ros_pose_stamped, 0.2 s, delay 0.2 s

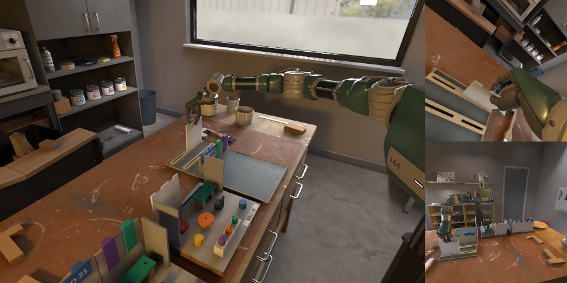R 606 -629 155, 0 0 -100, 87 -50 0, 1, tips 15 37 124, 24 54 125, 6 53 125, -9 38 59, -21 39 53. Base. Camera 536 458 656, -2 -87 -49, -100 1 2
pose: {position: {x: 0.6056, y: -0.6292, z: 0.1554}, orientation: {x: -0.865, y: -0.502, z: -0.001, w: 0.002}}
gripper: {position: 0.0013}
thumb: {thumb_x: 0.0151, thumb_y: 0.0372, thumb_z: 0.1242}
index: {index_x: 0.0241, index_y: 0.0536, index_z: 0.1249}
middle: {middle_x: 0.0061, middle_y: 0.0533, middle_z: 0.1253}
ring: {ring_x: -0.0095, ring_y: 0.0381, ring_z: 0.0585}
little: {little_x: -0.0211, little_y: 0.0394, little_z: 0.0527}
base: {forward: 0.0000, left: 0.0000, turn_left: 0.000}

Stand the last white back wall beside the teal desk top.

pose: {position: {x: 0.6155, y: -0.6100, z: 0.1802}, orientation: {x: -0.865, y: -0.502, z: 0.004, w: 0.012}}
gripper: {position: 0.0000}
thumb: {thumb_x: 0.0161, thumb_y: 0.0519, thumb_z: 0.1193}
index: {index_x: 0.0227, index_y: 0.0479, index_z: 0.1226}
middle: {middle_x: 0.0055, middle_y: 0.0454, middle_z: 0.1214}
ring: {ring_x: -0.0097, ring_y: 0.0380, ring_z: 0.0584}
little: {little_x: -0.0206, little_y: 0.0394, little_z: 0.0529}
base: {forward: 0.0000, left: -0.0001, turn_left: 0.000}
